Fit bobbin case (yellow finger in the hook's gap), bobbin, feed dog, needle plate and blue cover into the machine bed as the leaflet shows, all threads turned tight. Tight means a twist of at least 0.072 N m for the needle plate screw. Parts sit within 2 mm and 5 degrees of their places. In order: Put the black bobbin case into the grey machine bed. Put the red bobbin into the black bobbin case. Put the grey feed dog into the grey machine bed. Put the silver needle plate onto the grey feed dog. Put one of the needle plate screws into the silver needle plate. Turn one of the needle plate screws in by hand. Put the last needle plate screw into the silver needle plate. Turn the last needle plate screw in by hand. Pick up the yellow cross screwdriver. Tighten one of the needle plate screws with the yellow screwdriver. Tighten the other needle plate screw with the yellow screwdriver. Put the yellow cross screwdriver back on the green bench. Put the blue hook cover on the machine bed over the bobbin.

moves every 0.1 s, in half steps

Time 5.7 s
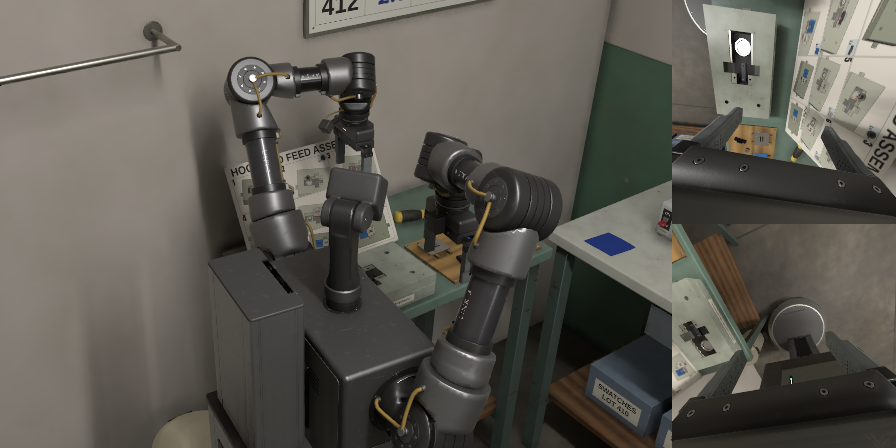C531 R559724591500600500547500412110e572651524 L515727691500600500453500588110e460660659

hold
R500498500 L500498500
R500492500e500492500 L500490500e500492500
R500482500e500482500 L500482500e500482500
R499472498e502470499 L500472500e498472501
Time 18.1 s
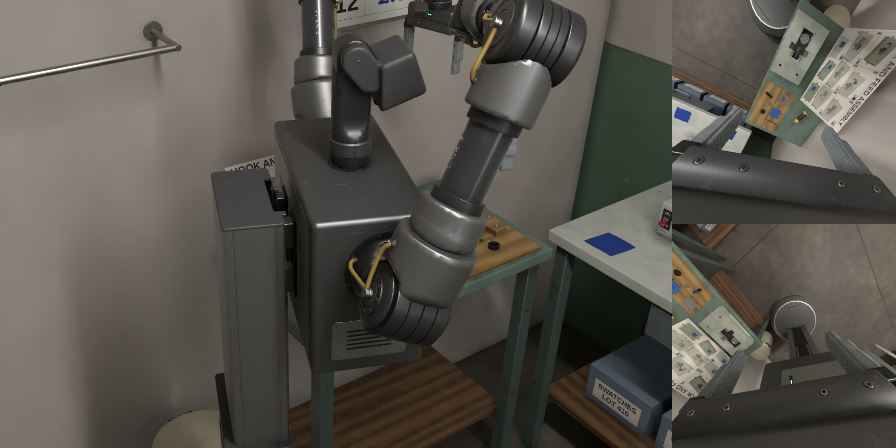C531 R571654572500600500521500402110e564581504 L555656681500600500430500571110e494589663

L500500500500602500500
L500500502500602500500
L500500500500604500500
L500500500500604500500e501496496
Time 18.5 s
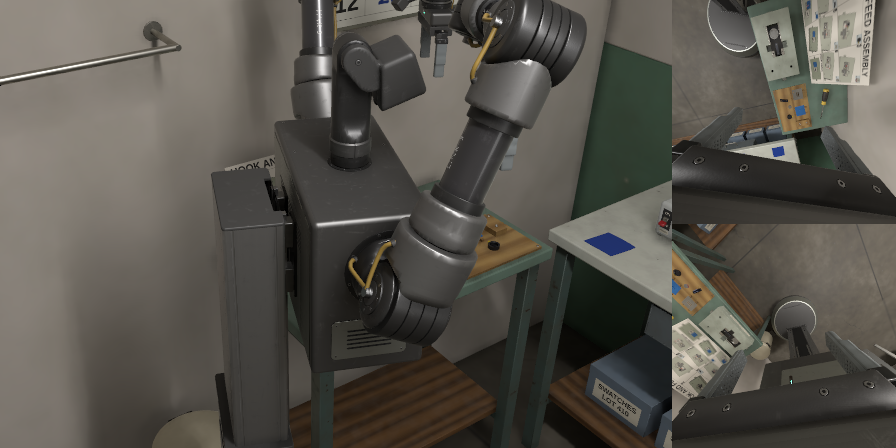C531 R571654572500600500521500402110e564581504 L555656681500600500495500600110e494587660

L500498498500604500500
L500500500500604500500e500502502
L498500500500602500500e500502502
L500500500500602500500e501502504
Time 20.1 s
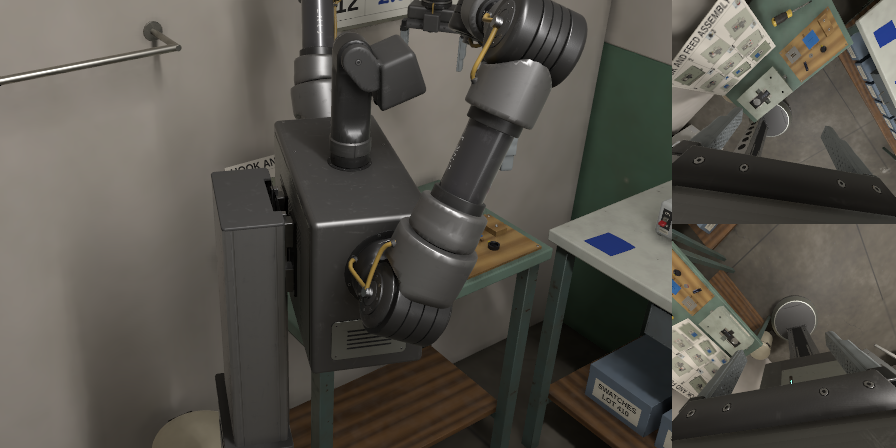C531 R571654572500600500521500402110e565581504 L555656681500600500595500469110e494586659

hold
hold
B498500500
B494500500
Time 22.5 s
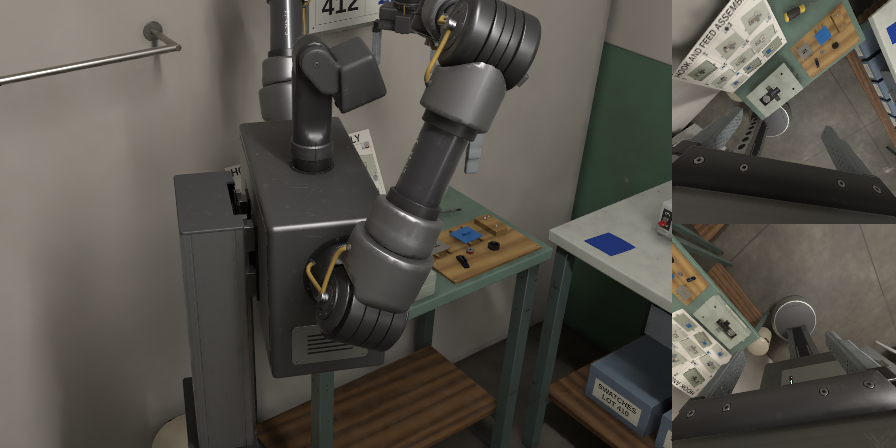C531 R555654569500600500521500402110e550581500 L540656678500600500595500469110e479586656

B489500500
B489500500
B490500500
B490500500
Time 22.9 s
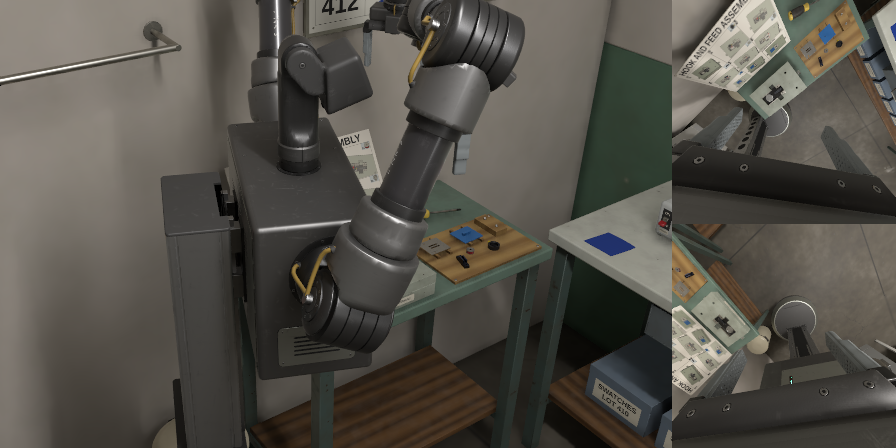C531 R551654568500600500521500402110e545581499 L535656677500600500595500469110e474586655

B490500500
B491500500
B491500500
B491500500
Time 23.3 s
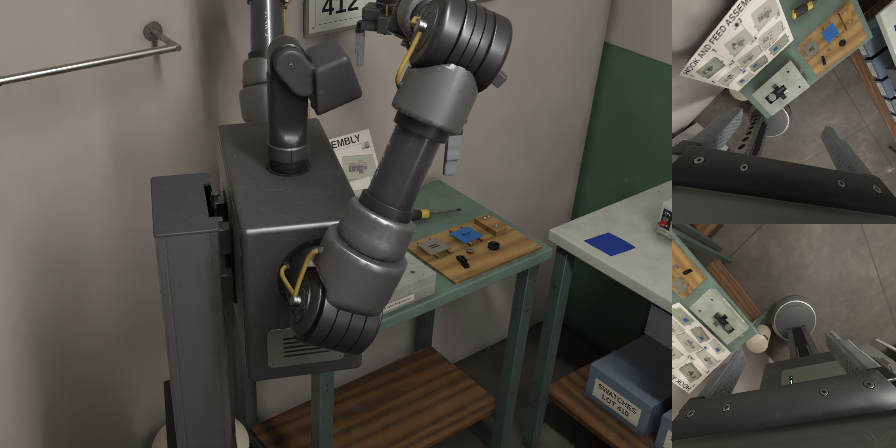C531 R547654567500600500521500402110e541581499 L532656676500600500595500469110e470586654

B492500500
B493500500
B494500500
B495500500
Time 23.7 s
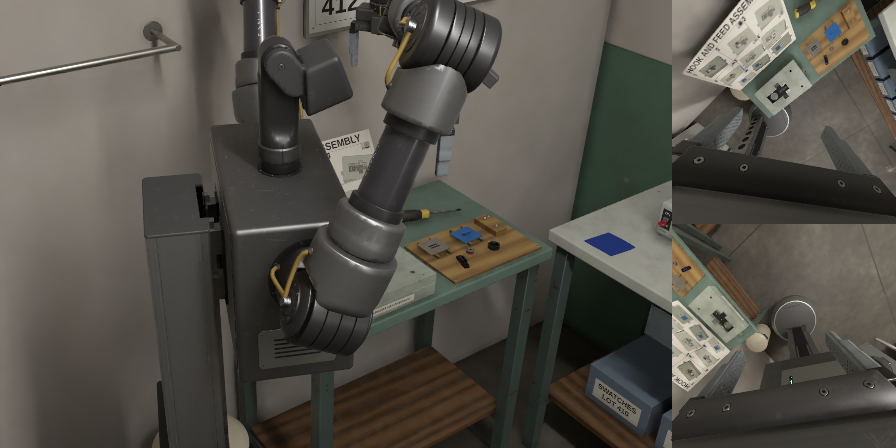C531 R544654566500600500521500402110e538581498 L528656675500600500595500469110e467586654

B496500500
B496500500
B497500500
hold
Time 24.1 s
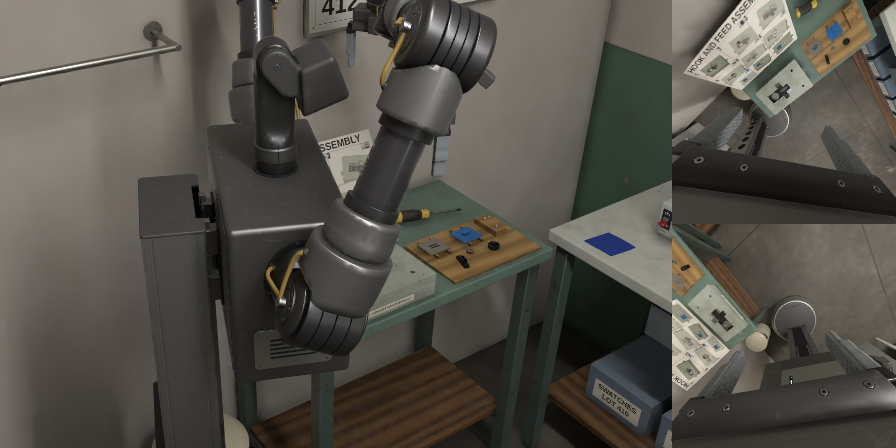C531 R542654566500600500521500402110e536581498 L527656675500600500595500469110e466586653

B499500500
hold
hold
hold
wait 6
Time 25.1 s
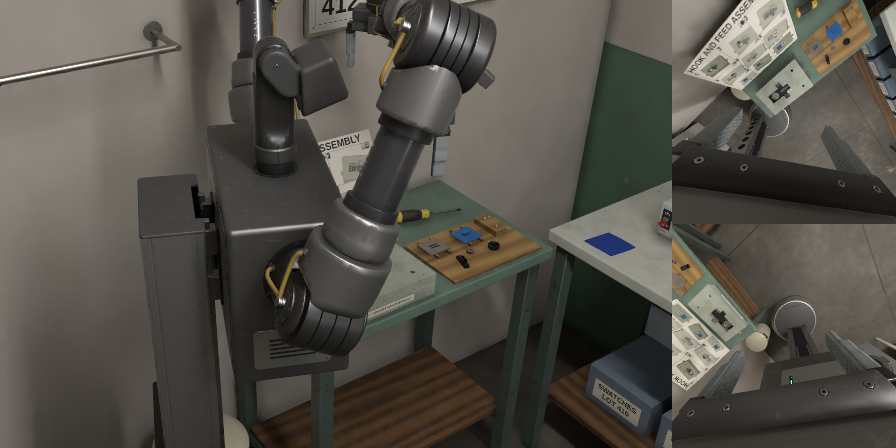C531 R542654566500600500521500402110e536581498 L527656675500600500595500469110e465586653

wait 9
B500500497
B502500488
B504500474
L505500497e501504506 B506500461
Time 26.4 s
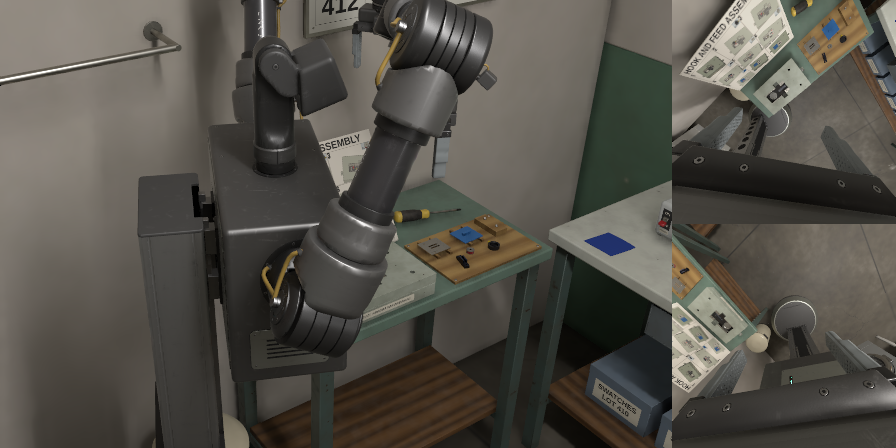C531 R543654564500600500518500402110e535581495 L532656673500600500594500465110e470586653

B507500449
R505500495 B508500440
L504498496 B509499432
B510499427
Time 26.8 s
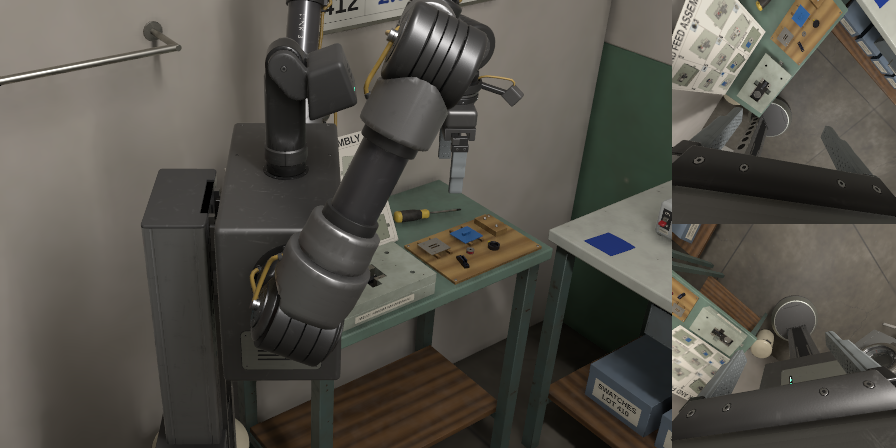C531 R551654550500600500500500400110e531581484 L560656660500600500586500449110e495587652

B511499426
R500500498 B511499425
B510499428
B509499434
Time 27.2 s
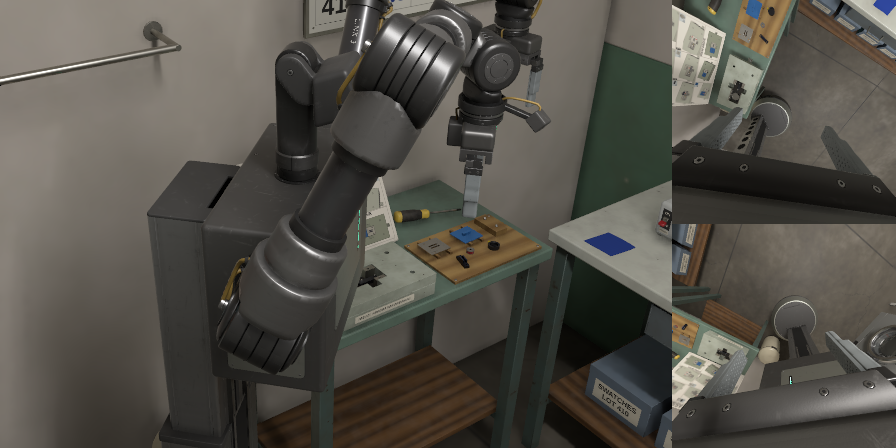C531 R557654532500600500478500403110e522581472 L590656637500600500573500431110e525587644

B509499442
B507500452
L497500503 B505500463
B503500476
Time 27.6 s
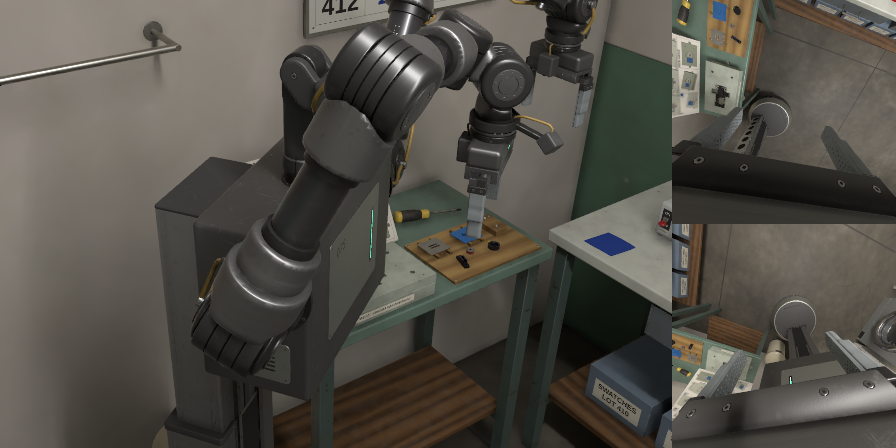C531 R559654518500600500463500407110e515581465 L607656617500600500562500421110e544586635

R498500505 L496500506 B502500489
B502500500
B505500509
B510500517
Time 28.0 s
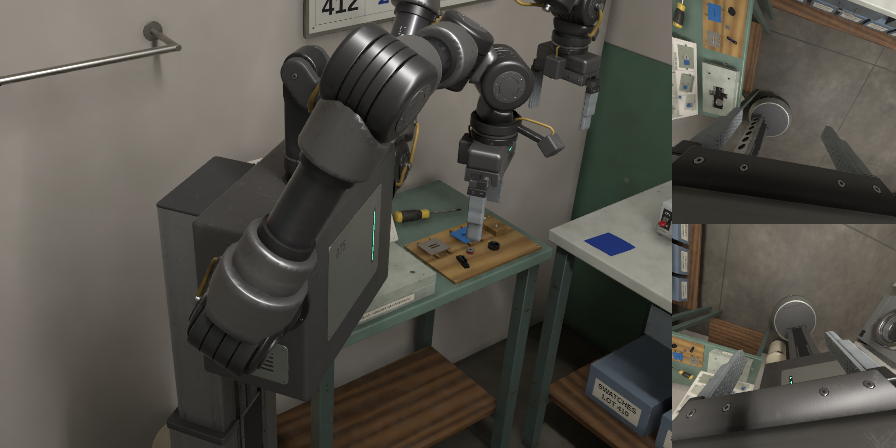C531 R559654518500600500462500408110e516581465 L609656616500600500560500420110e546587634

B515500524
L504502499 B519500531
R506500500 B523501539
B527501546
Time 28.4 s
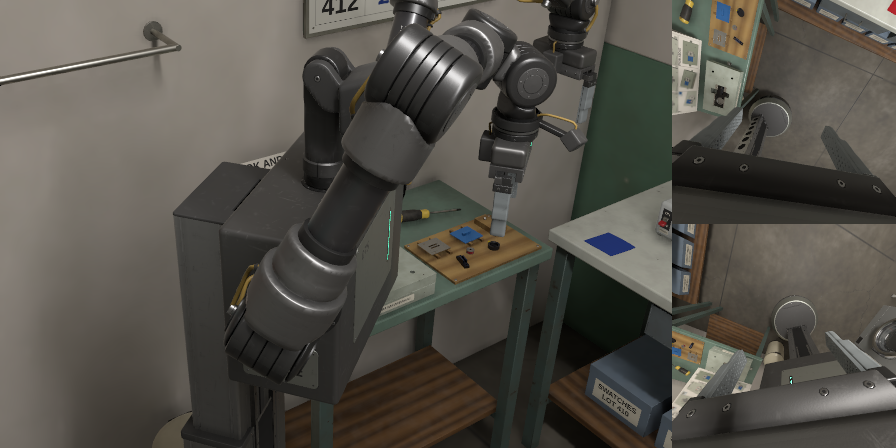C531 R569654522500600500471500404110e530581466 L608656624500600500568500426110e544587637

R499500504 L499500504 B531501549
B535502555
B538502562
B541502565
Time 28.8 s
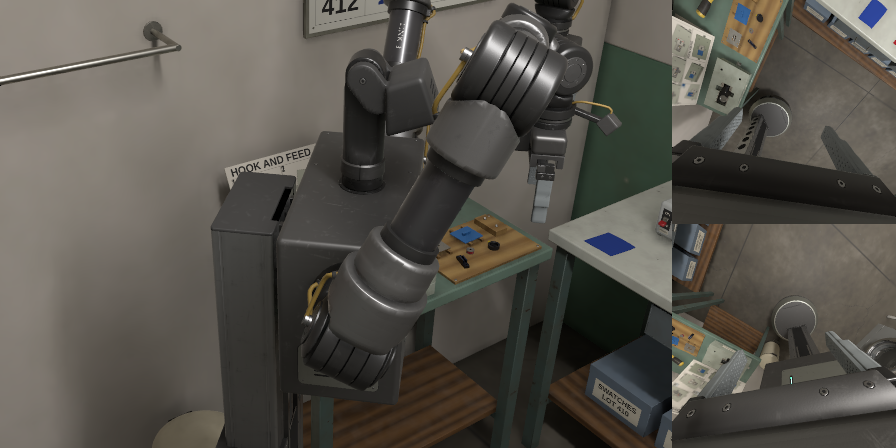C531 R583654532500600500487500401110e555581470 L605656640500600500579500439110e540587641

L502502502 B544503569
B546503574
R500500504 B547503576
B549504579
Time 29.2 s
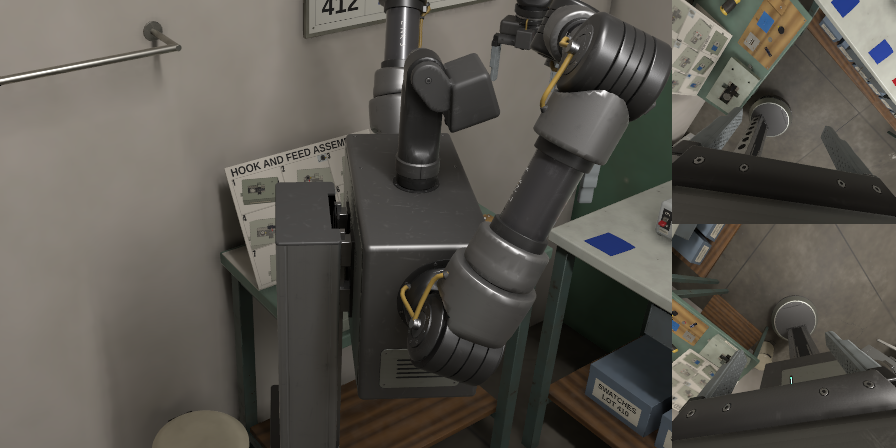C531 R601654549500600500509500400110e586581482 L598656659500600500591500458110e534587646

B551504581
B552504581
B552504582
L499500502 B552504583
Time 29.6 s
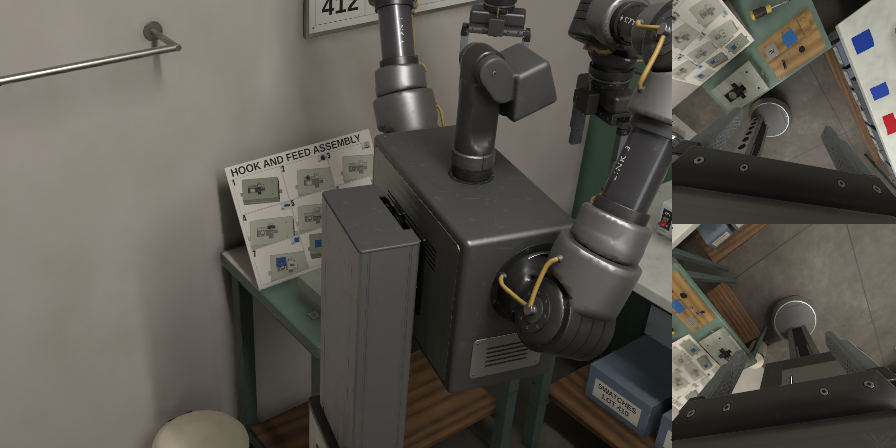C531 R615654573500600500534500406110e618581504 L585656678500600500598500482110e526587649

B551504581
B550504580
B549504577
B547504575
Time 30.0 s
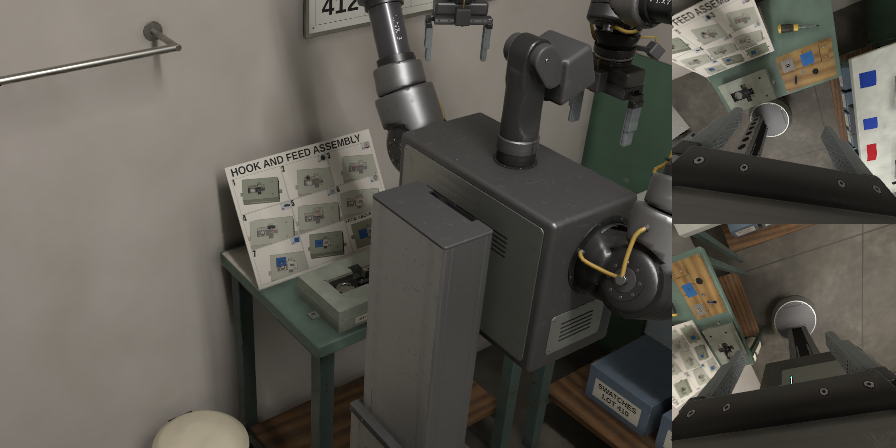C531 R623654599500600500556500417110e643581533 L567656694500600500600500507110e518587651

B545504571
B543504567
B540503562
B538503557
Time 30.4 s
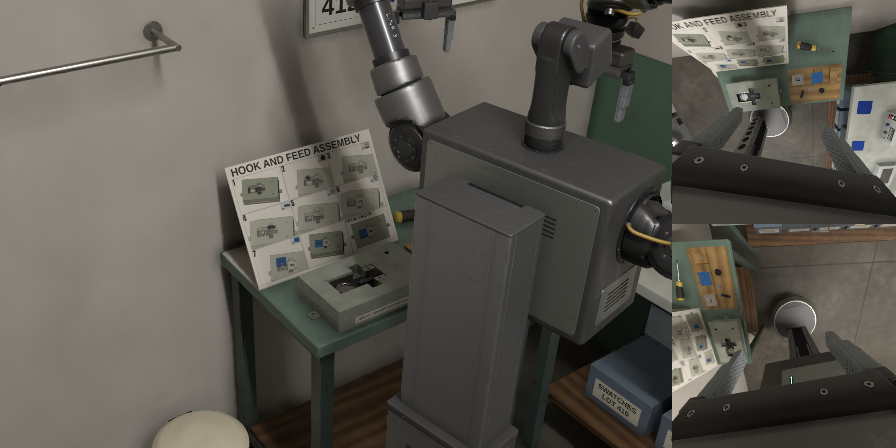C531 R624654622500600500573500431110e657581562 L550656703500600500596500528110e511587650

L500500497 B534503553
B530502547
B526502539
B523502535
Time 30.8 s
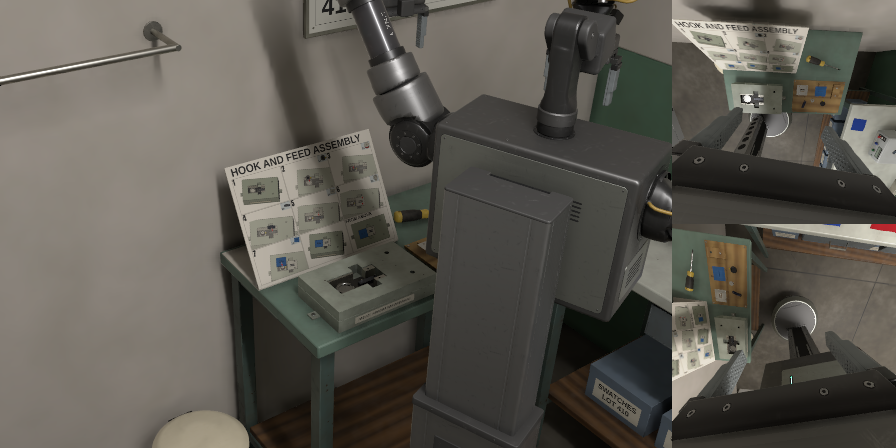C531 R622654638500600500582500443110e664581584 L536656707500600500591500542110e506587649

L502498499 B518501528
B514501521
R502500496 B510501515
B505501508
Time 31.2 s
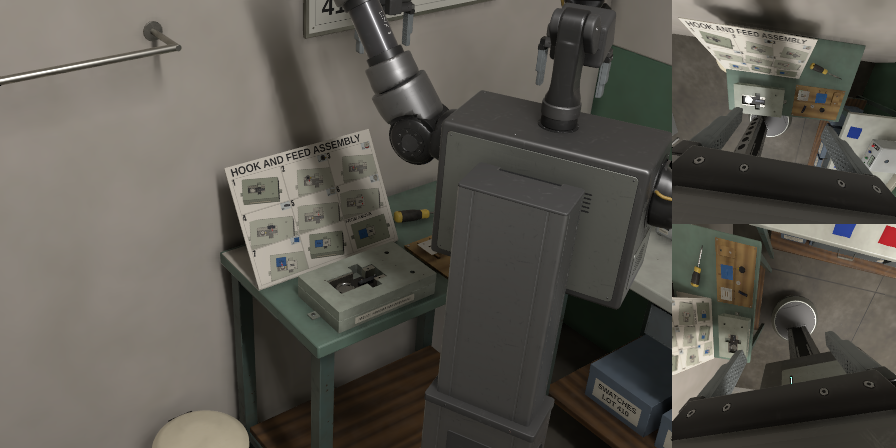C531 R621654646500600500586500449110e666581594 L531656709500600500588500548110e504587649

L501498497 B501501506
R500498496 B499501510
B499501519
B500501529
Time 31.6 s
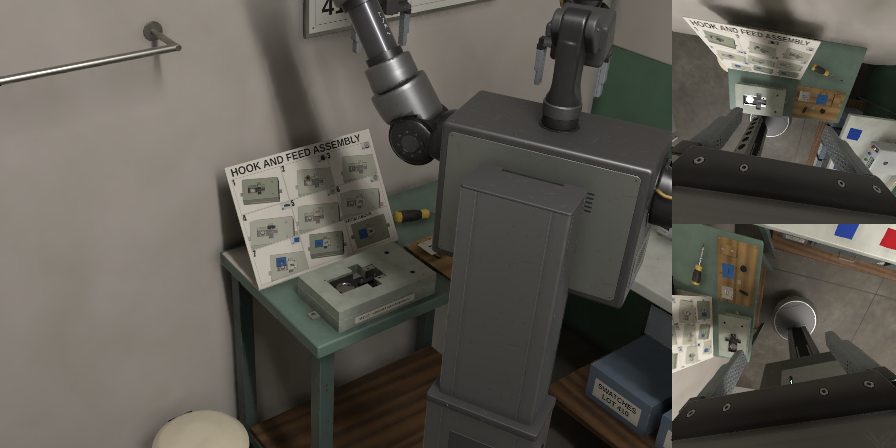C531 R619654646500600500587500451110e666581597 L528656707500600500586500551110e502587647

R497500502 L496500500 B500501536
B500501542
B500501549
B500501556
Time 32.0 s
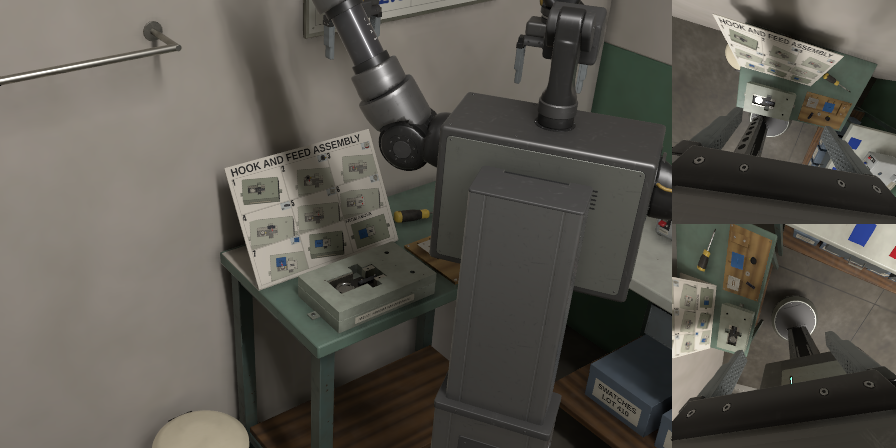C531 R609654650500600500593500463110e662581606 L511656698500600500579500561110e493587635

L498500496 B499501562
B499501568
R498500499 B500501573
B500501576
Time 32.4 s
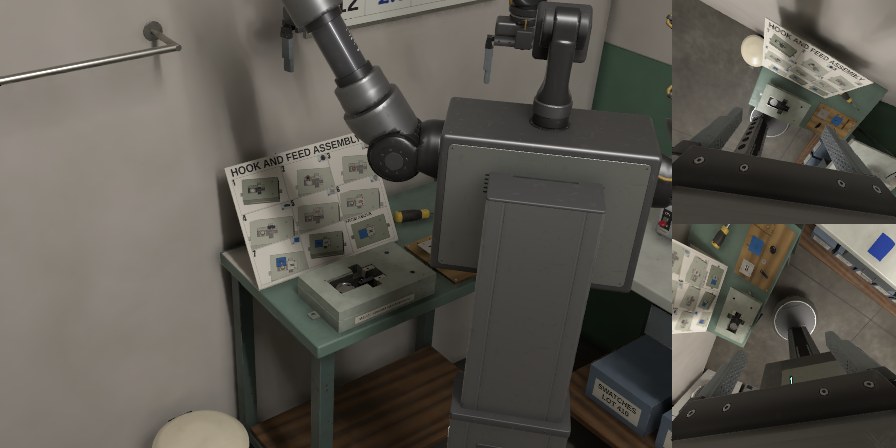C531 R596654651500600500598500479110e654581619 L490656681500600500567500574110e482587613

B499501578
B499501579
B499501583
L502498496 B499501582
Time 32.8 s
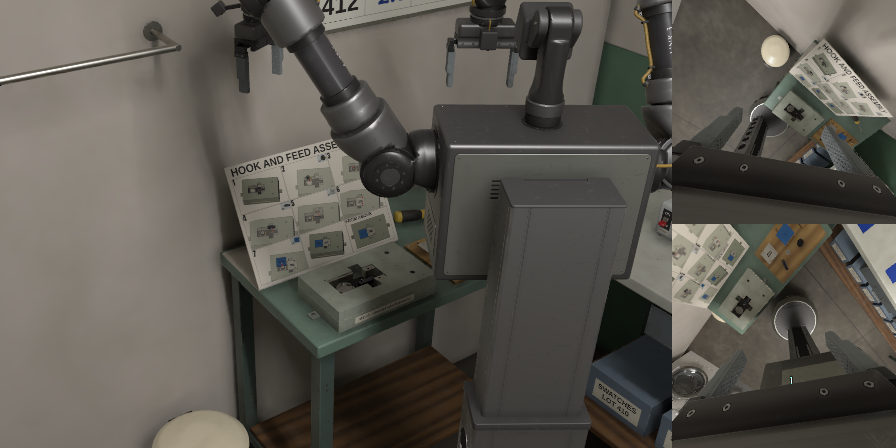C531 R576654649500600500600500503110e641581632 L467656654500600500548500588110e476587586

B499501581
B499502579
B499502576
B499502571
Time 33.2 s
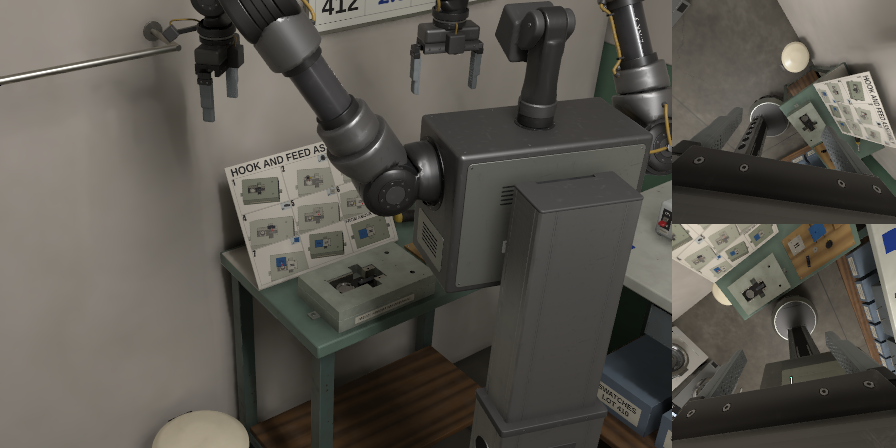C531 R556654642500600500595500530110e625581642 L449656616500600500522500597110e476587557

B499502568
L502498501 B498502563
B498502556
B499502549
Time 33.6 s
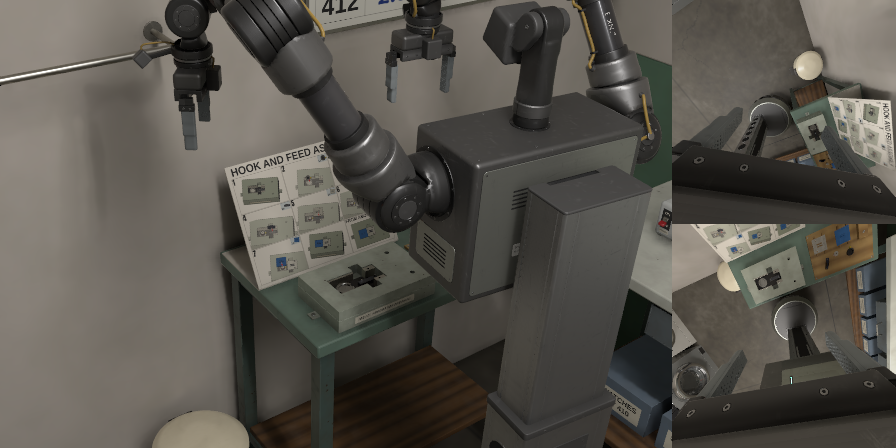C531 R545654634500600500589500546110e611581647 L444656591500600500505500600110e481587535

L501500503 B499502542
B498502534
B499502526
L503498502 B499502518
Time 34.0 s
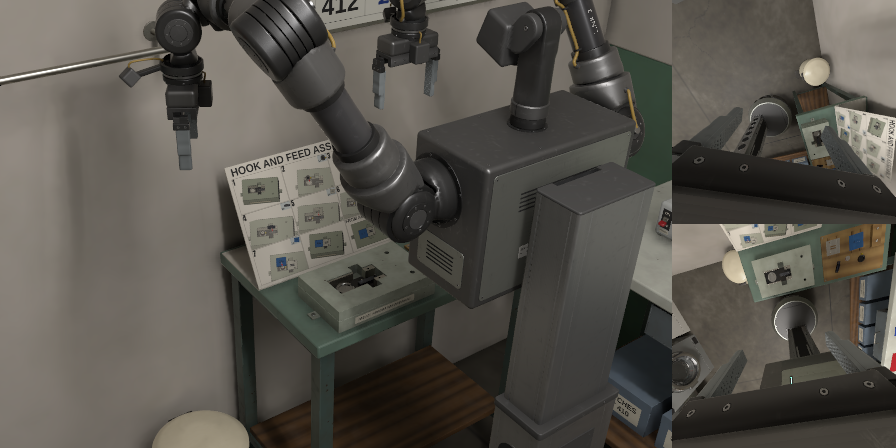C531 R537654627500600500582500557110e602581648 L443656571500600500492500600110e486587523

R503500502 L502498504 B499502508
hold
hold
hold
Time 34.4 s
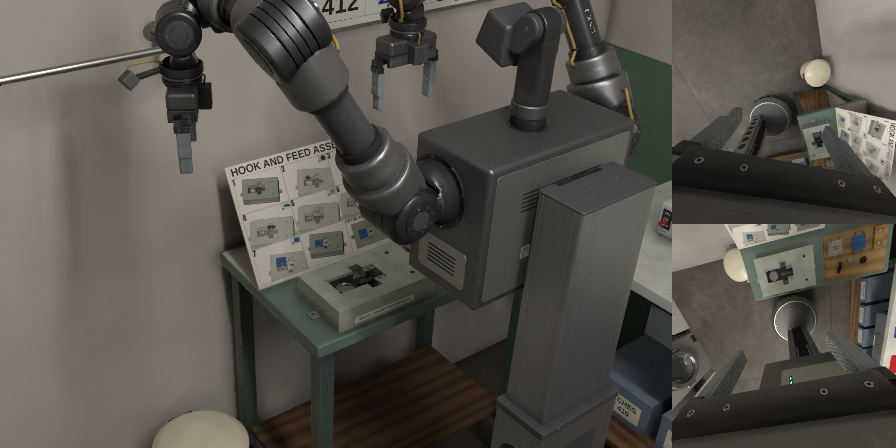C531 R537654627500600500581500558110e602581648 L443656569500600500491500600110e487587521

hold
hold
R507508505500504500500 B500500500
R514520515500508500460
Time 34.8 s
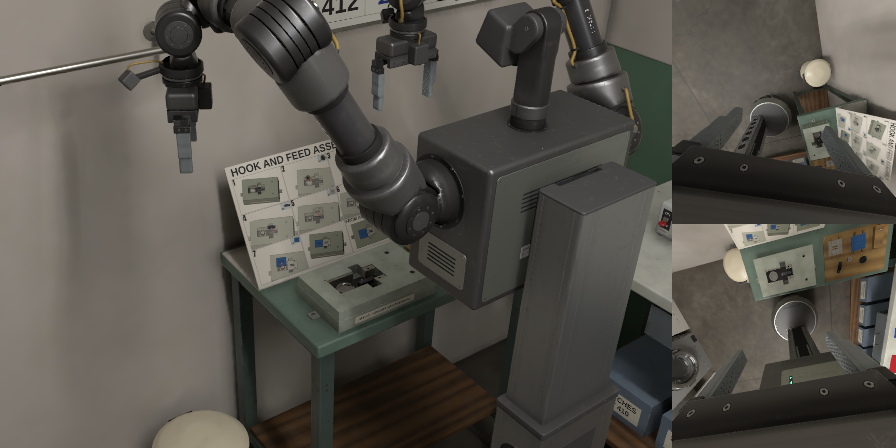C531 R537655627500600500582500558110e602581649 L443656569500600500491500600110e487587521

R523540529500514500460
R533556543500520500460
R543570553500526500460
R550580558500530500465
